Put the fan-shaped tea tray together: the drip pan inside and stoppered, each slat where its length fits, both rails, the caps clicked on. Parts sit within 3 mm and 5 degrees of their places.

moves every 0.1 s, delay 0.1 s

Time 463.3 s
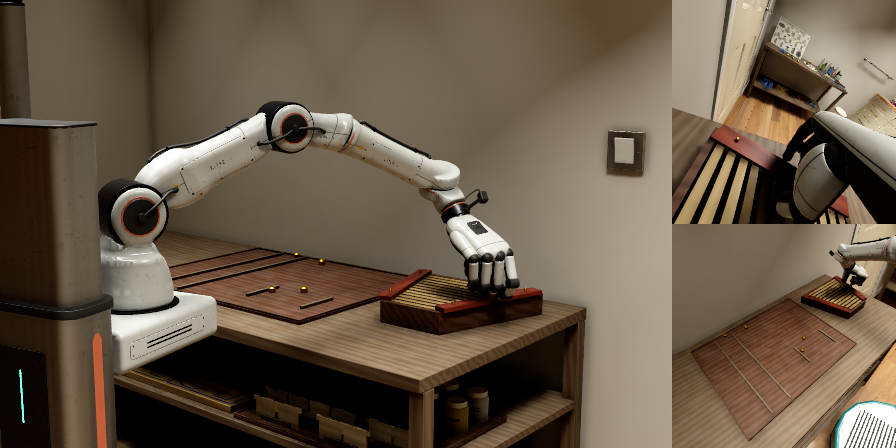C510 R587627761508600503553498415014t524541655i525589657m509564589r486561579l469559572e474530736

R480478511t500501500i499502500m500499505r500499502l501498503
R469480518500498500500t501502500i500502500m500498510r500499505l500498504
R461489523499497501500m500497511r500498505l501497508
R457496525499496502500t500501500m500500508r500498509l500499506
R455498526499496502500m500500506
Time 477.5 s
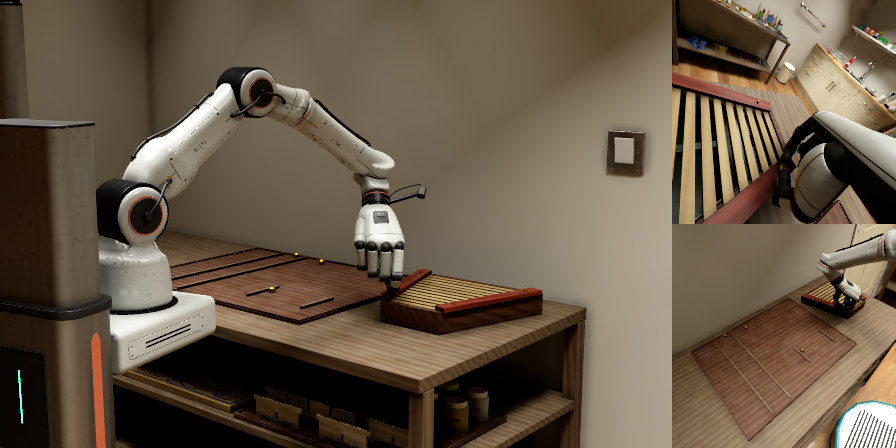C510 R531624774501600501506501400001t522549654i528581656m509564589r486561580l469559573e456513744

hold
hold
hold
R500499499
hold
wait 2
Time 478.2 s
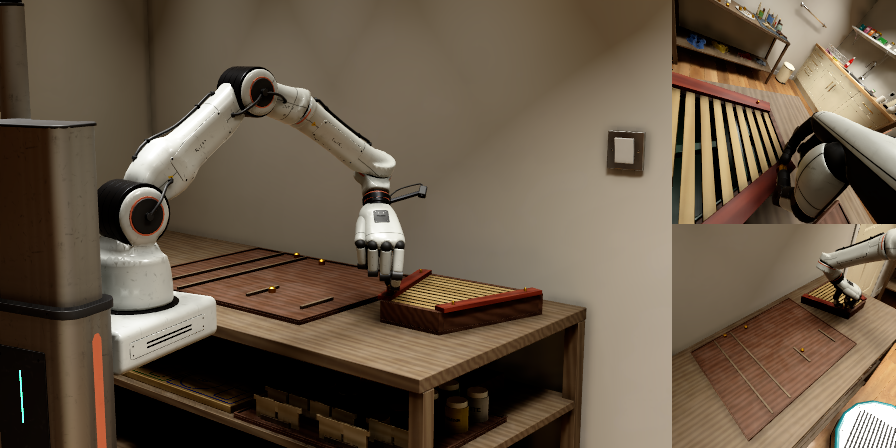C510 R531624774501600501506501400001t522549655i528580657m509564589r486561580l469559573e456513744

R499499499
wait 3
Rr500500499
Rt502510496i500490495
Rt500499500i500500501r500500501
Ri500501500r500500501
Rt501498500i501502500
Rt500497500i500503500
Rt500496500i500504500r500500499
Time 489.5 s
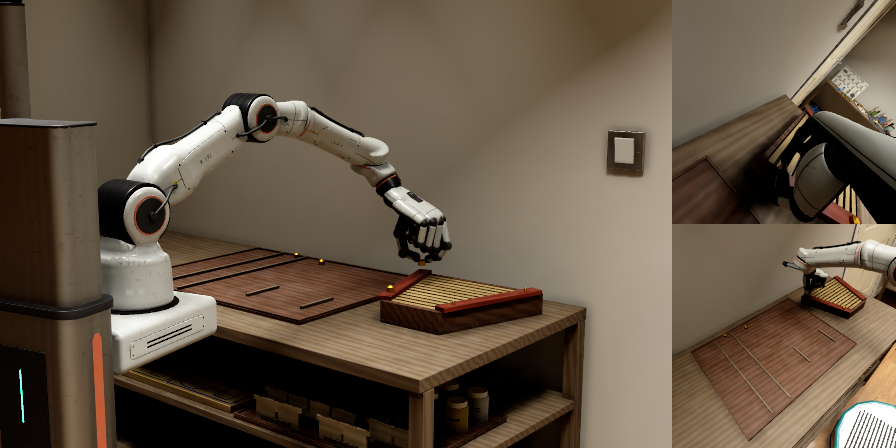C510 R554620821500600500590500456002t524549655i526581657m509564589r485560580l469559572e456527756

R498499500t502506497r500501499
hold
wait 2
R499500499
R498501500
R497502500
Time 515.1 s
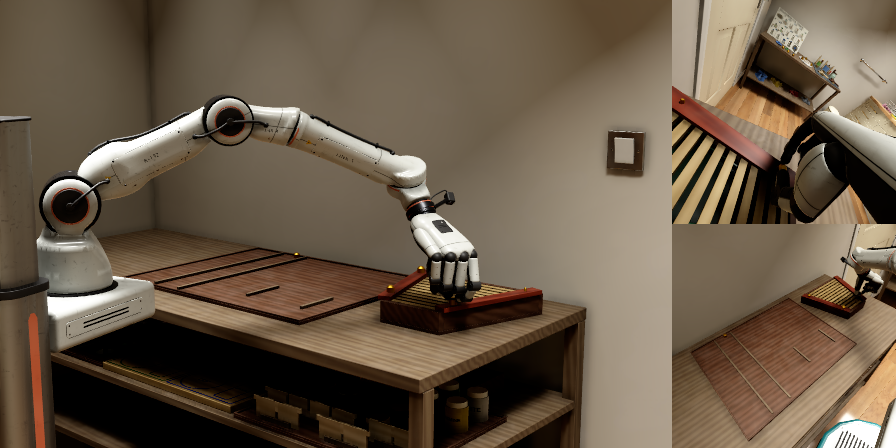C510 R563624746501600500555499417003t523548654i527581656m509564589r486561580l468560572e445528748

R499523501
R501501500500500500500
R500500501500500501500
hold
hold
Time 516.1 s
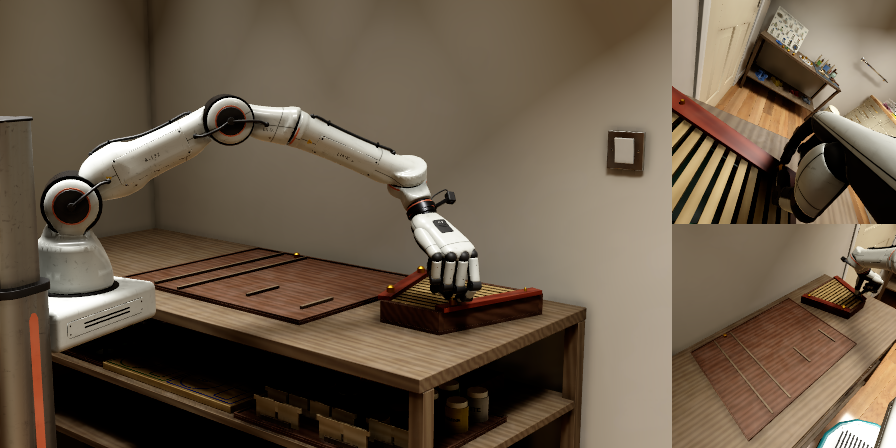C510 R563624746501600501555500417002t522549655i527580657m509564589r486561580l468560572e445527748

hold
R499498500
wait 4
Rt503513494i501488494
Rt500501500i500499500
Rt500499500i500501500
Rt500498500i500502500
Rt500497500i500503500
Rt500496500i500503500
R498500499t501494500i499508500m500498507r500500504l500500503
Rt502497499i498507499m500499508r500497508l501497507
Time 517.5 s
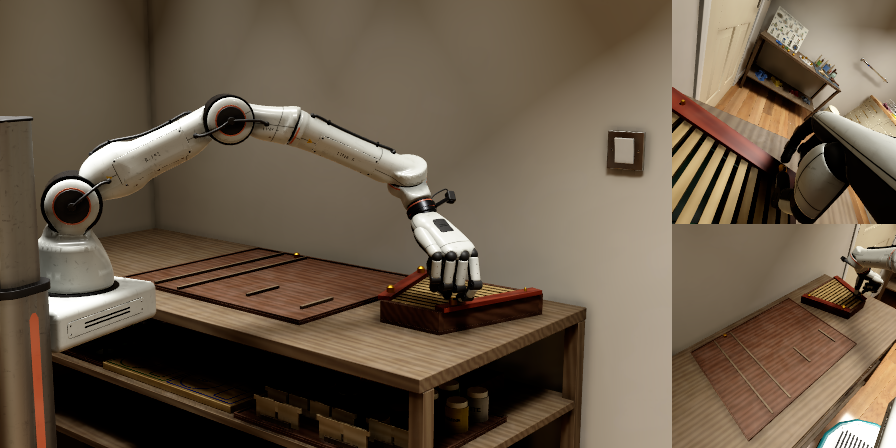C510 R564624746501600501555500417007t522545655i527584657m509564589r486561580l468560573e445527748

Rm499500508r500498505l502495506
Rm499500508r500496506l501497506
Ri499500500m500499507r500498506l500500504
Rm500499506r500499506l500501504
R499498500r500500503
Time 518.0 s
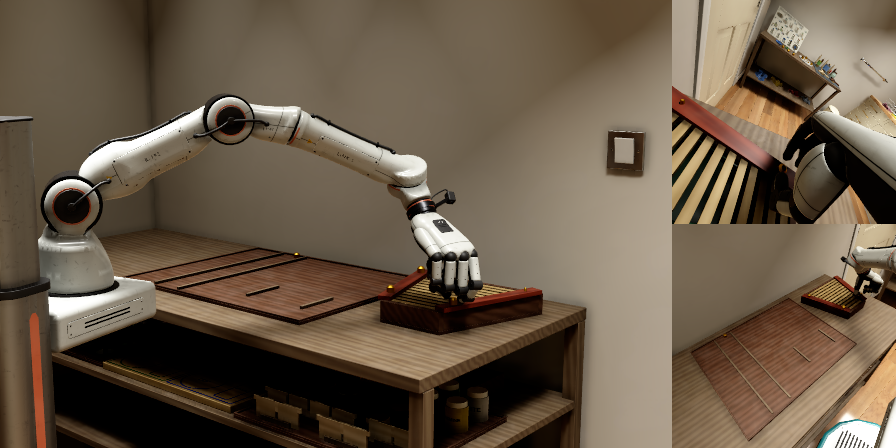C510 R563624746501600501555500417012t524543654i525590656m509562603r486557591l469556582e445527748

R499496500r500500502
R499492501499500501500l501499501
R499486501
R499483500499499501500
R498486499
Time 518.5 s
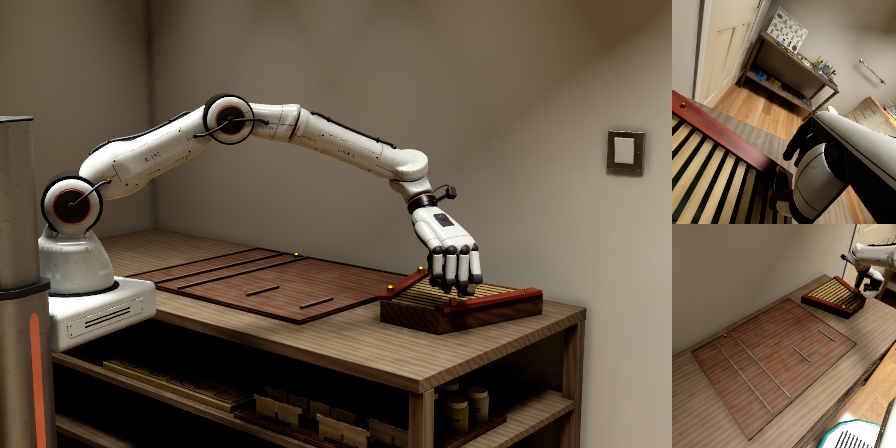C510 R564620746500600500555500417012t524543654i525590657m509562605r486557594l470555584e445527748

R498491499
hold
hold
hold
B501502500
B503511500
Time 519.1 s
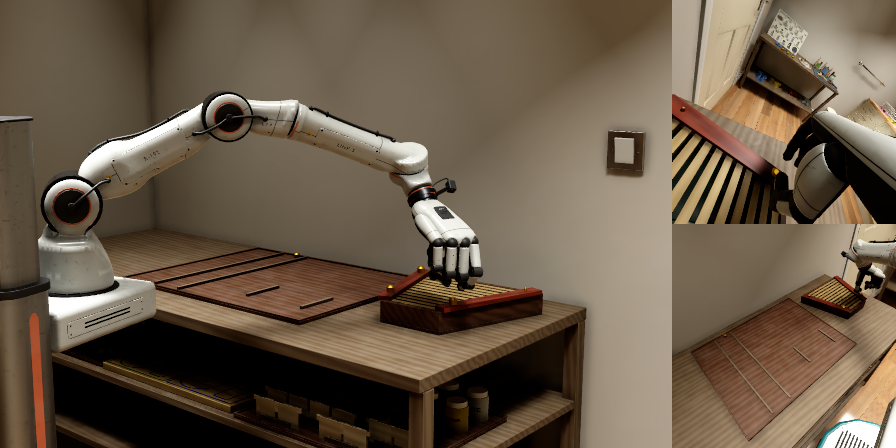C510 R563617746499600499556500417012t524543654i525590657m509562605r486557594l470555584e444526748

B506524500
B508537500
B511547500
B513554500
B514559500
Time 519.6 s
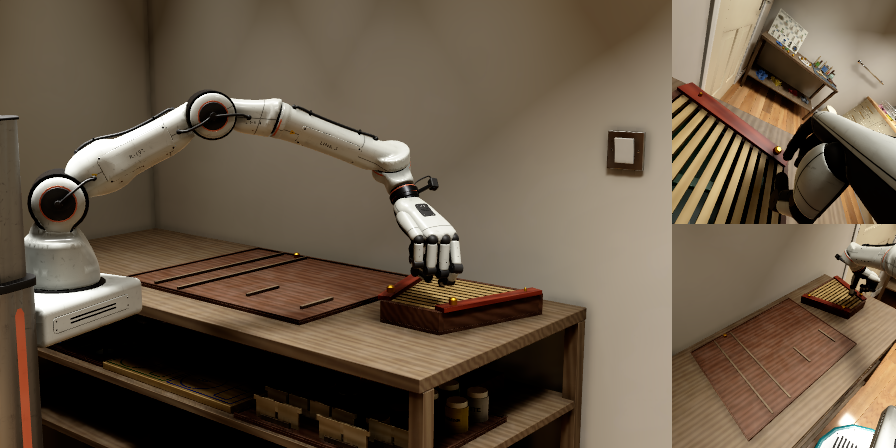C510 R552617756499600499556500417012t524543654i525590657m509562605r486557594l470555584e433525758

B514560500
B514559500
B514555500
B512547500
B509538500
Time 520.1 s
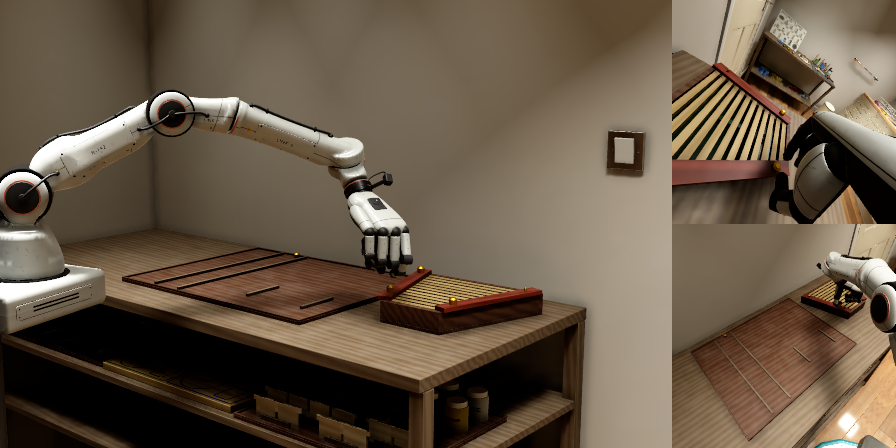C510 R527617778499600499556500417012t524543654i525590657m509562605r486557594l470555584e408526780

B506526500
B503513500
hold
hold
hold
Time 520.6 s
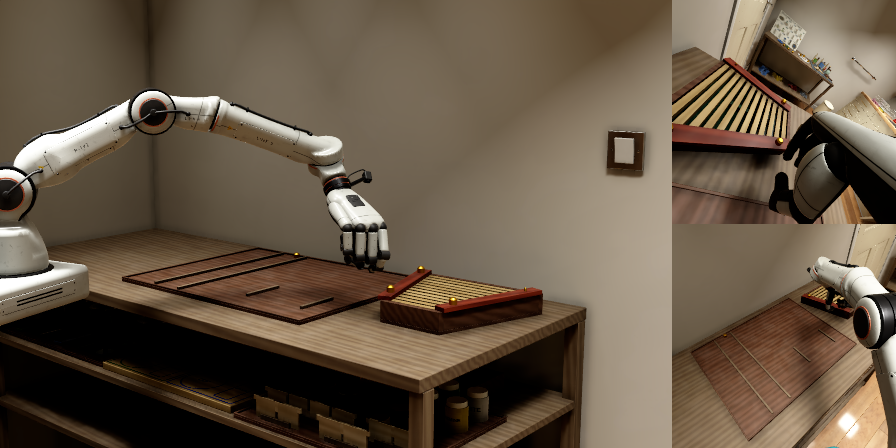C510 R518617787500600499556499417012t524543654i525590657m509562605r486557594l470555584e399525788

hold
hold
hold
hold
R497499506500498500500
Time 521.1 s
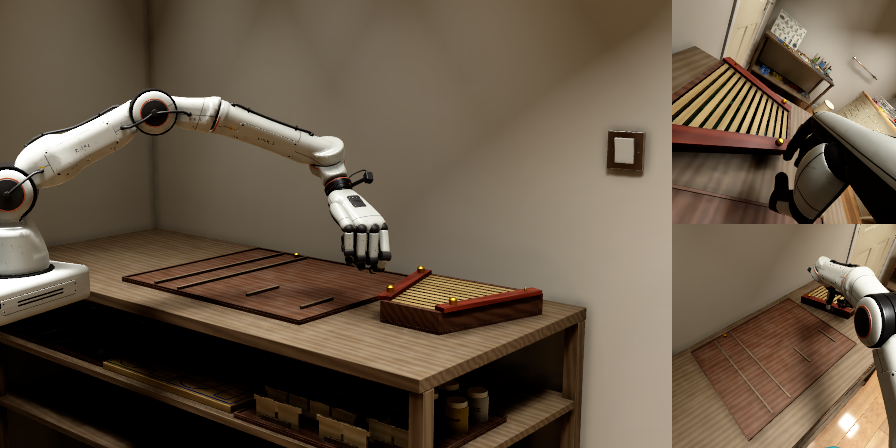C510 R518617786499600499556500417012t524543654i525590657m509562605r486557594l470555584e399526788

R494499514500496500500
R490498526500493500500
R486498537500490500500
R484499545500488499500
R482499550500487499500
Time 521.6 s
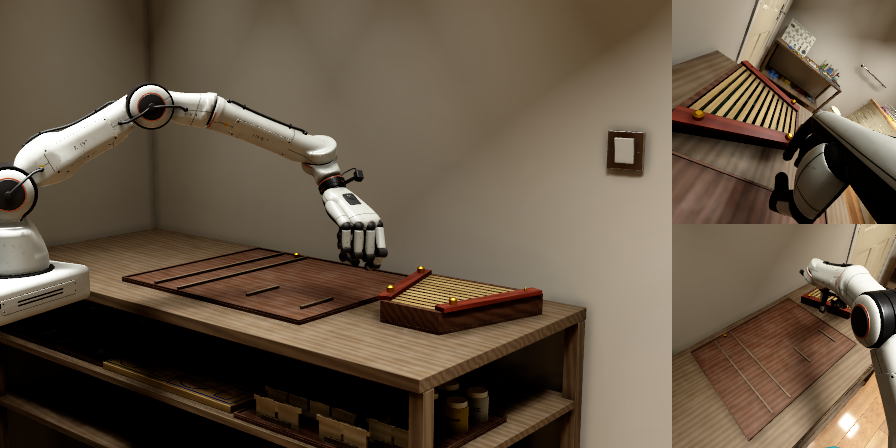C510 R516617795499600499562500422012t524543654i525590657m509562605r486557594l470555584e396522791

R482499550501486500500
R482498550501486501500
R483498549501487500500
R482499550501487500500
R482499551501486500500
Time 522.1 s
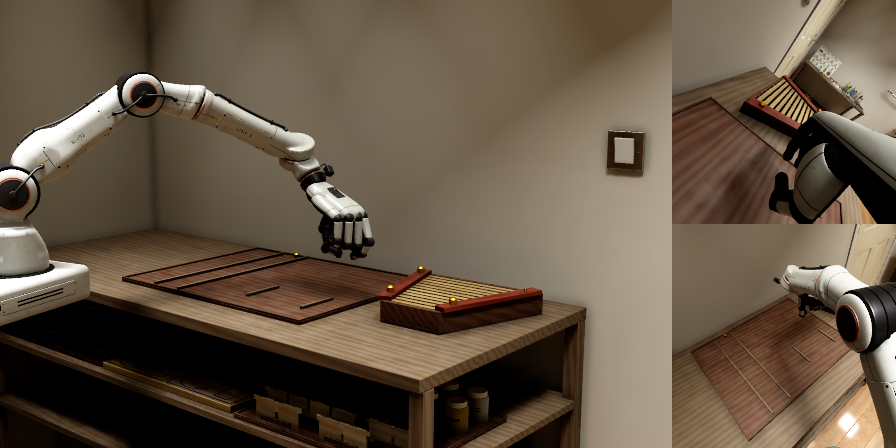C510 R506617824500600499581499442012t524543654i525590657m509562605r486557594l470555584e389516800

R482499550501486500500
R483499549501486500500
R483499550501486500500
R482499550501486500500
R482499550501487500500
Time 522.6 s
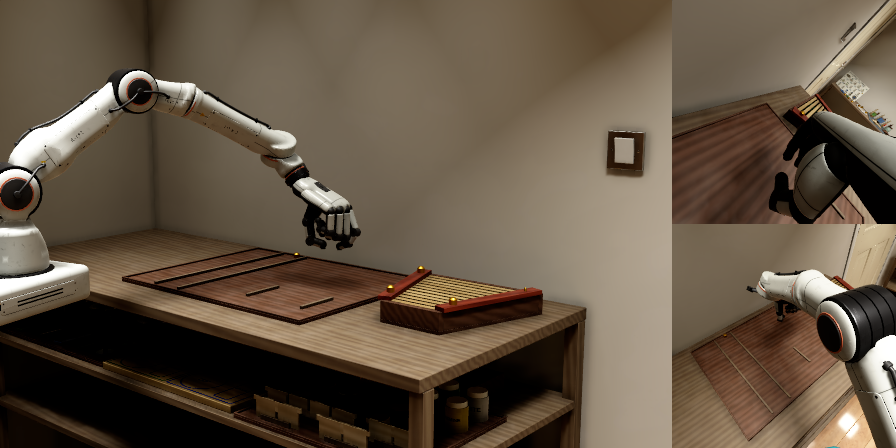C510 R497617852500600499594499465012t524543654i525590657m509562605r486557594l470555584e383515808

R483498550501487500500
R483499550501486500500
R483499549501486500500
R483499550501486501500
R483499550501486500500
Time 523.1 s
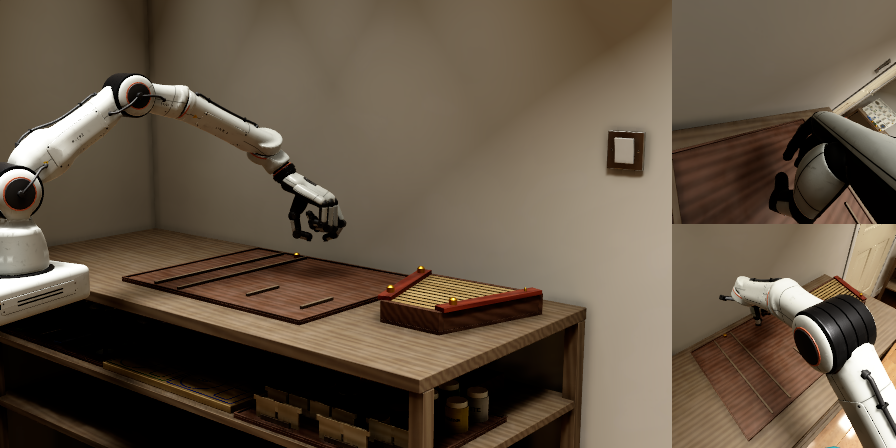C510 R488618880500600499600499490012t524543654i525590657m509562605r486557594l470555584e380518817

R484499549502487500500
R483499550502487500500
R483502549501486500500
R484509547501487500500
R485517545501488500500
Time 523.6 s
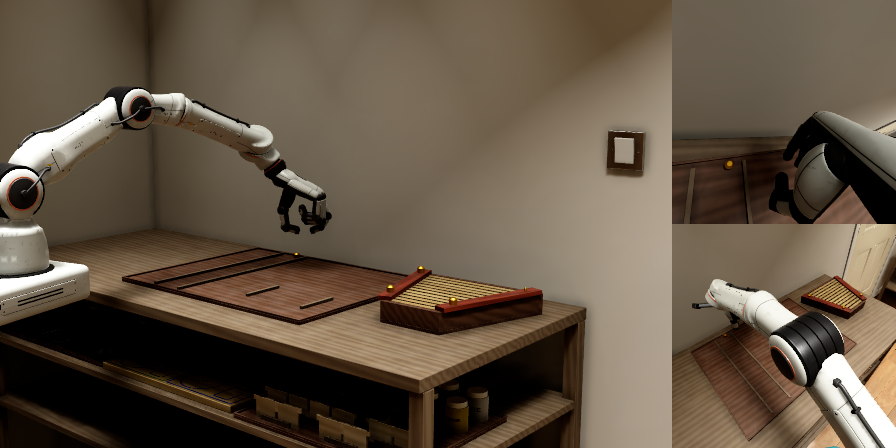C510 R479618908500600499599500517012t524543654i525590657m509562605r486557594l470555584e378527826

R488524535502490500500
R492527523502493500500
R497522511
R499514504
R500505499
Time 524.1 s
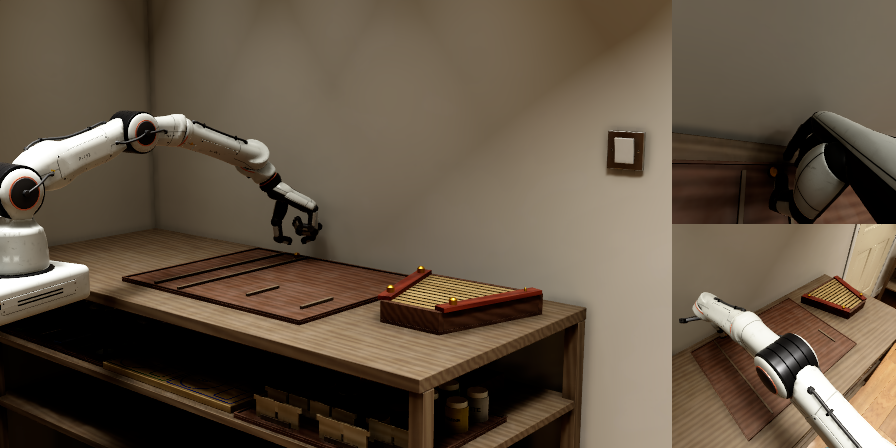C510 R474630925500600499595501532012t524543654i525590657m509562605r486557594l470555584e378541834

R500501498
hold
hold
hold
hold
R500501499500499500500
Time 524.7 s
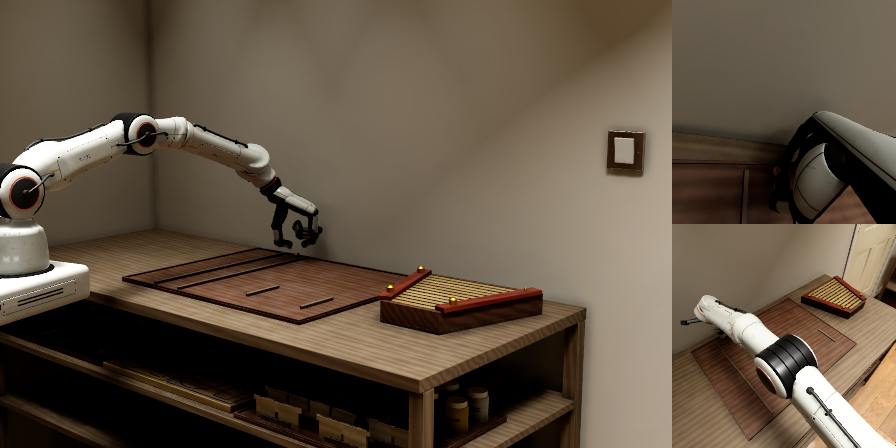C510 R474632925500600500595500531012t524543654i525590657m509562605r486557594l470555584e378542834

R500504499
R500509499
R499512500
R499510500
R499504500
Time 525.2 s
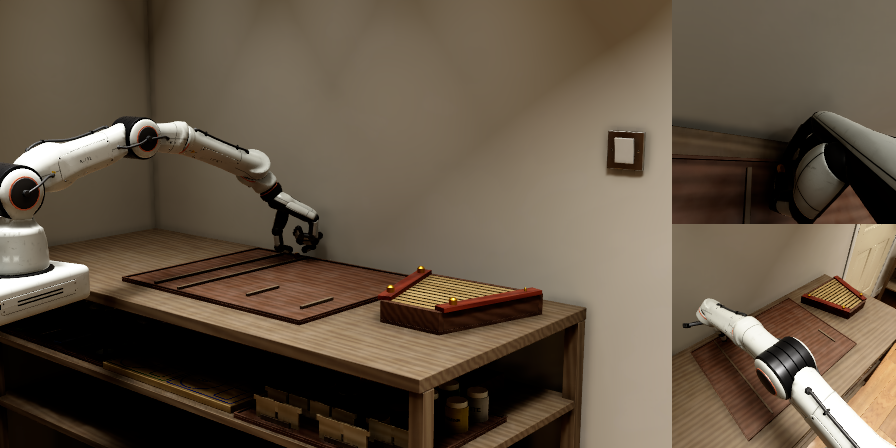C510 R474636925500600500595500532012t524543654i525590657m509562605r486557594l470555584e379544834

R499500499
hold
hold
R500499499
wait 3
Rt500505500i500495500
hold
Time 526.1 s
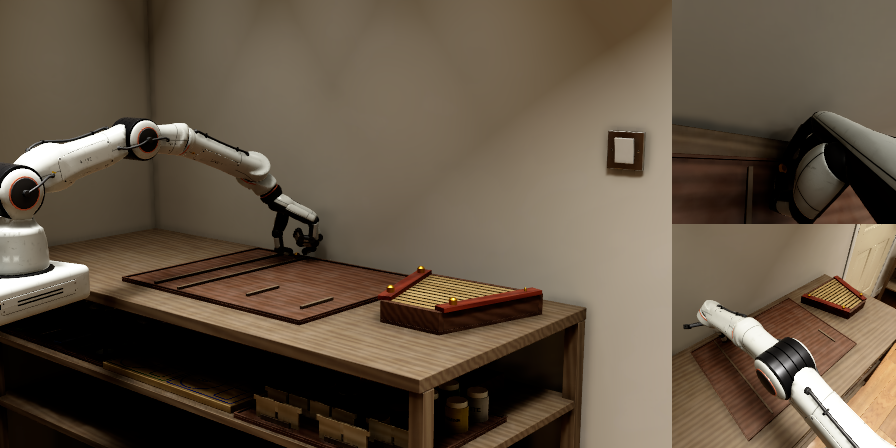C510 R474637925500600500595500532011t524543654i525590657m509562605r486557594l470555584e379545834

Ri500495500
Rt500502500i501495500
Rt500502500i501495500
Rt500502500i501494499
Rt500503500i500494499
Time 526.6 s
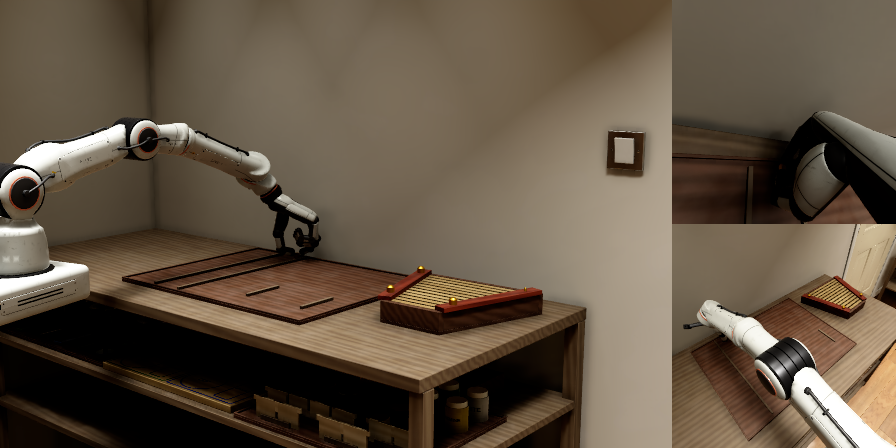C510 R474637925500600500595500532002t524549654i526582657m509562605r486557594l470555584e379545834

Rt501500500i500499500
Rt501502498i500498498m500500499r500501498l500500499
Rt501504497i501496497m500500495r500500496l501500496
Rr500500496l501501496
Rt501506498i501495498m500500495r500500496l501501496
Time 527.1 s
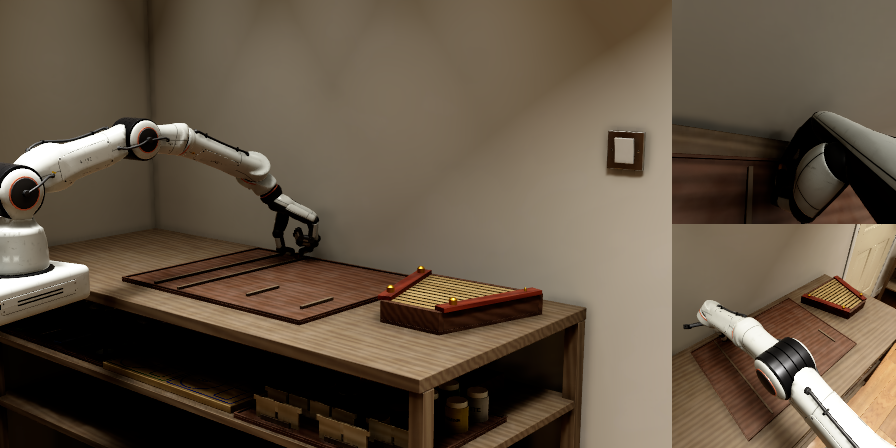C510 R474637925500600500595500532001t524549654i526581656m509562602r486557591l470555582e379545834

Rm500500496r500500496l501501496
Rt500506498m500500496r500500496
Rm500500496r500501496l500501497
R499497499m500500496r500501496l500501497
R499493499t501505498m500500496r500501496l500501497
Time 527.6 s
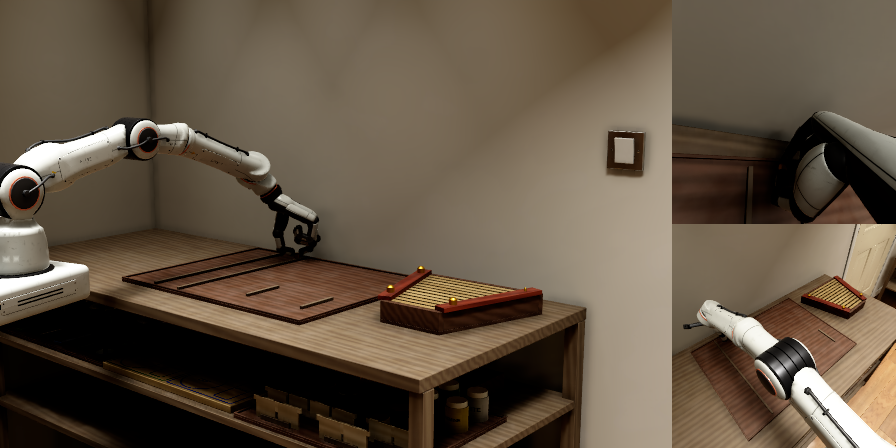C510 R474637925500600500595500532001t524549655i526581657m509562595r486557585l470557576e379545834

R500487497m500500496r499501496l500501497
R501479493500501500500
R503473484500503500500m500502498r499502498l500501498
R505471473500505500500
R508472463500507500500
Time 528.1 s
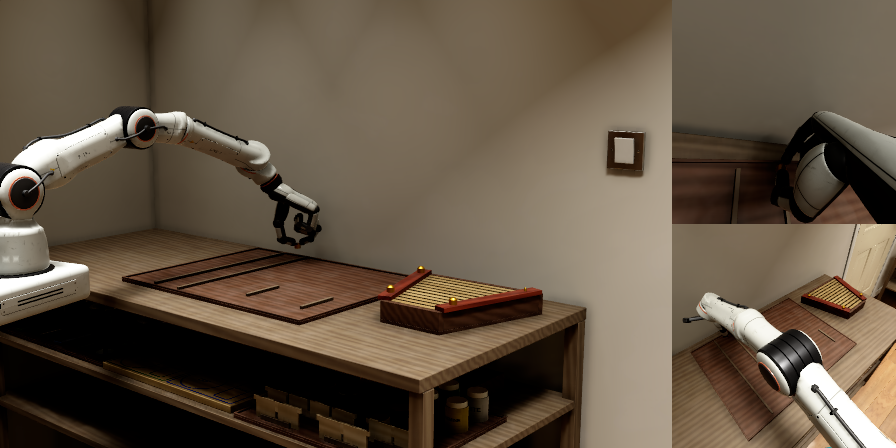C510 R475628921500600500596500530002t524549655i526581657m509563590r486559580l469559572e378538832

R510475457500508500500m500501499r500502499
R511481453500508501500
R511488452499508501500
R511494454499508501500
R509497457499508500500
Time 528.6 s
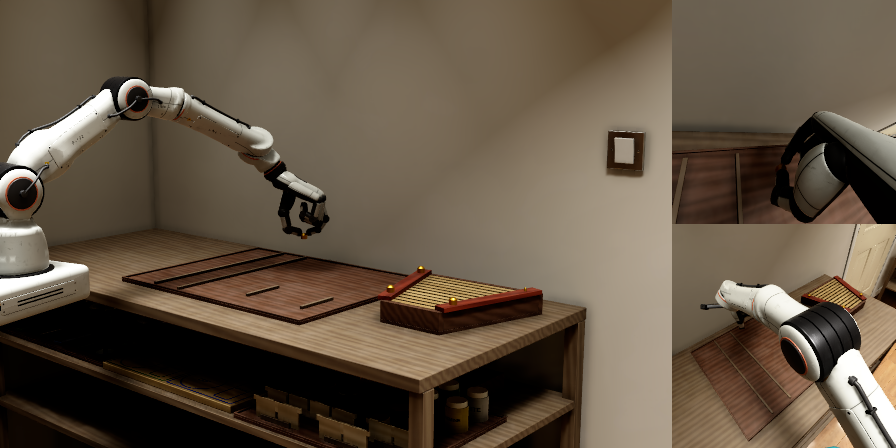C510 R480618900500600501599499517003t524549655i526581657m509565589r486561579l469559572e377520821

R507499465499507500500
R504499478499504500500
R503500488499502500500
R500500495
hold
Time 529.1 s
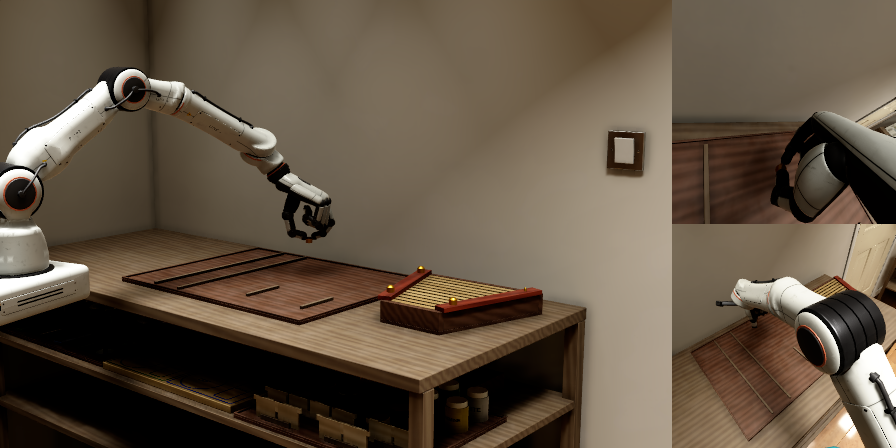C510 R484618884500600501600500507003t524549655i526581657m509565589r486561579l469559572e378514815

hold
hold
B500498500
B499494500
B497488500
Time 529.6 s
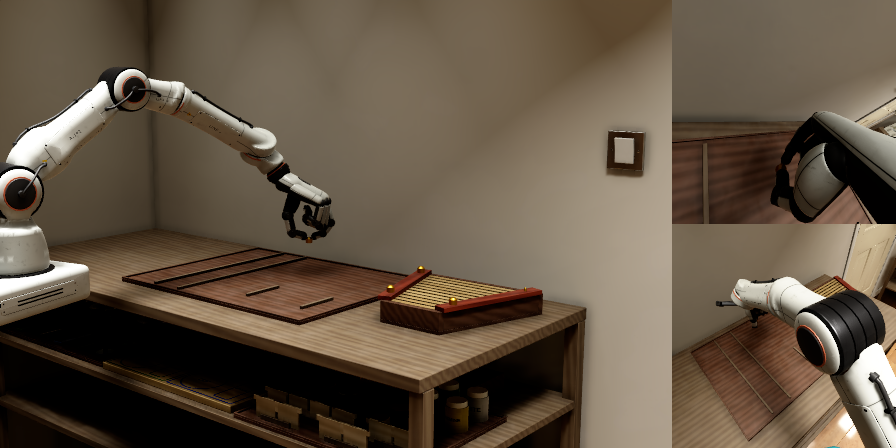C510 R484618884500600500600500507003t524549655i526581657m509565589r486561579l469559572e378514815

B495481500
B494474500
B493467500
B491462500
B490456500
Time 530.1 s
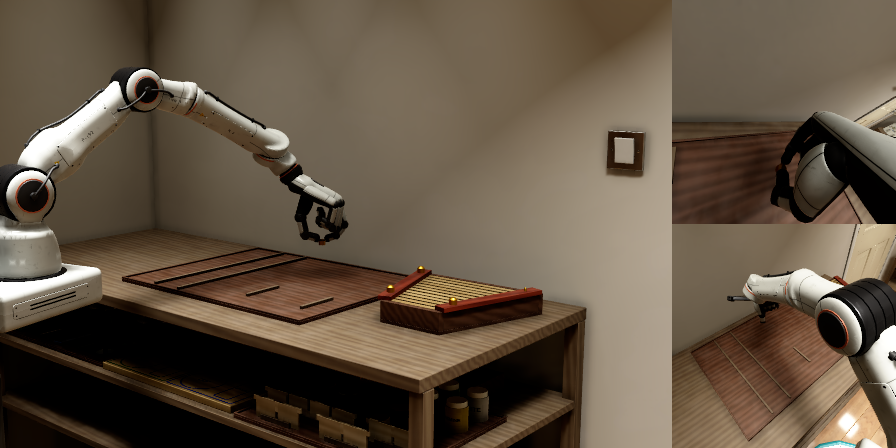C510 R495618875501600500600499507003t524549655i526581657m509565589r486561579l469559572e387514807

B488451500
B488448500
B487443500
B486439500
B485437500
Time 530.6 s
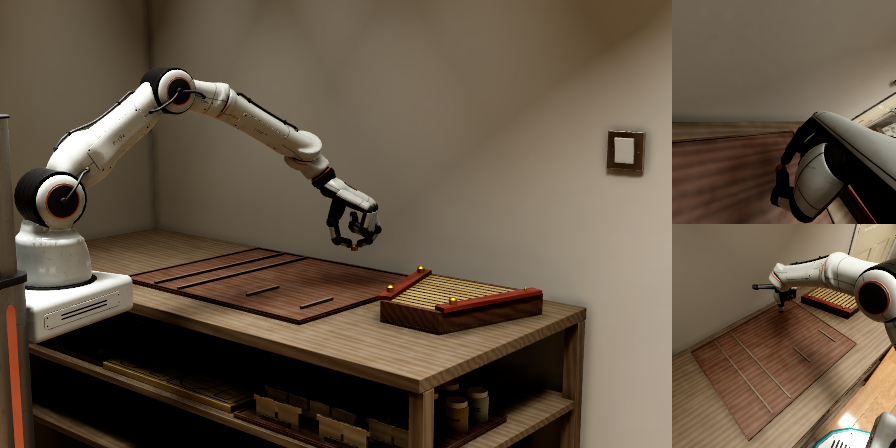C510 R517618855500600500600500507003t524549655i526581657m509565589r486561579l469559572e408514788

B485434500
B484431500
B484430499
B484430499
B484431500
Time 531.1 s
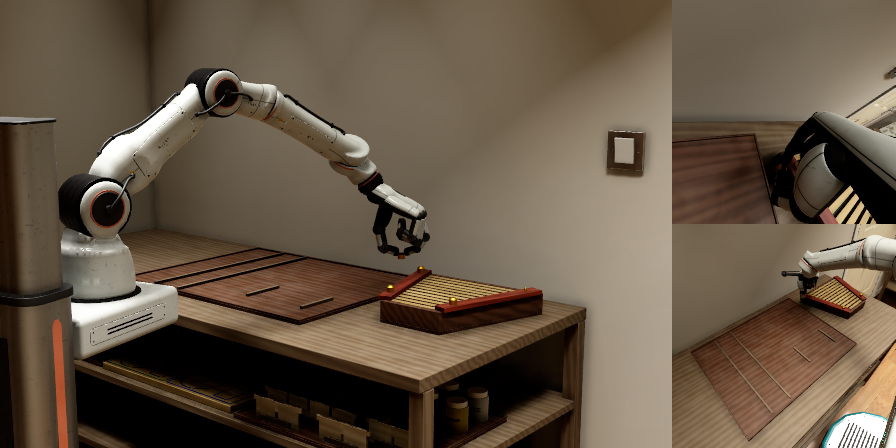C510 R546618829500600500600500507003t524549655i526581657m509565589r486561579l469559572e436514763

B484432500
B484432500
B484432500
B485436500
B486439500
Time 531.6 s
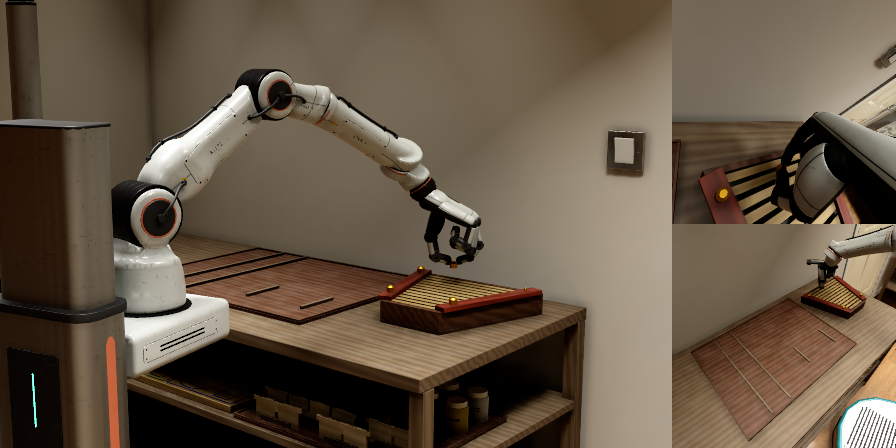C510 R572618806500600500600500507003t524549655i526581657m509565589r486561579l469559572e465514738

B487443500
B488447500
B489452500
B490457500
B491462499
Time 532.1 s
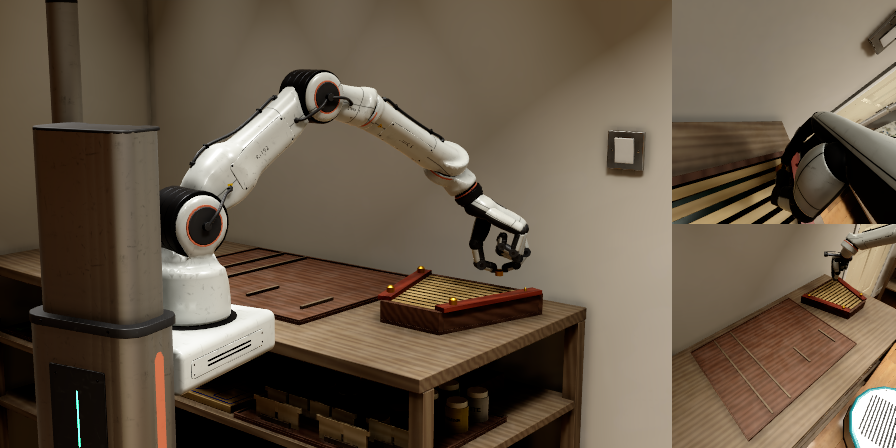C510 R595618786500600500600500507003t524549655i526581657m509565589r486561579l469559572e489514717

B492468499
B494474500
B496480501
B497486500
B498493500
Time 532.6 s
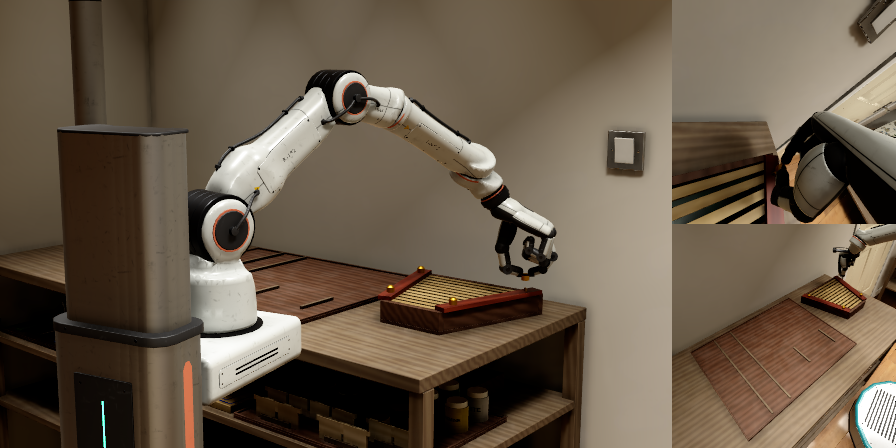C510 R608618774500600500600500507003t524549655i526581657m509565589r486561579l469559572e502514706

R499498499
hold
hold
hold
R497500501
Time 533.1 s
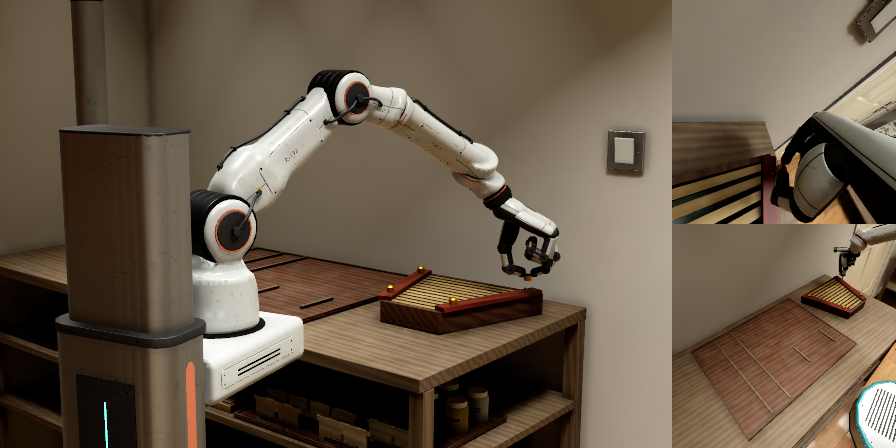C510 R609618773500600500600500507003t524549655i526581657m509565589r486561579l469559572e503514704

R495501503
R495502504
R496503502t501506497i501496499
hold
hold
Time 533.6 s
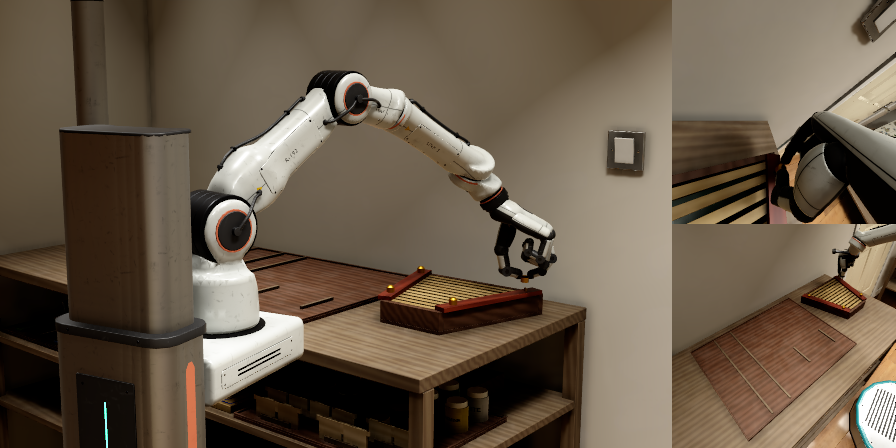C510 R608619775500600500600500507002t524549655i526581657m509565589r486561579l469559572e502514705

Rt501506497i501494497
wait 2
R499500499
R500502499
R500504499500500501500
R499505499
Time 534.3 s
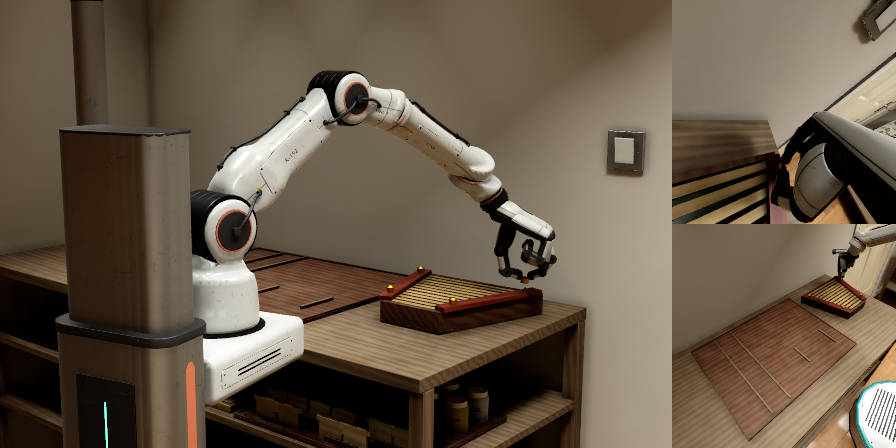C510 R608619774500600500600500507002t524550654i526581658m509565589r486561579l469559572e503515705

R499504499
R499503499
R499503499
R499504499
R499506500
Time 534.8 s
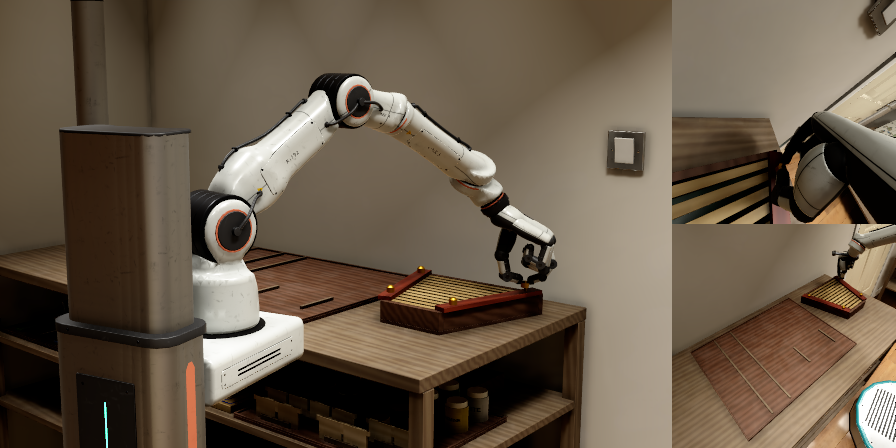C510 R608622774499600500600501507002t524550654i526581657m509565589r486561579l469559572e503516706

R499505500
R499499499
hold
hold
hold
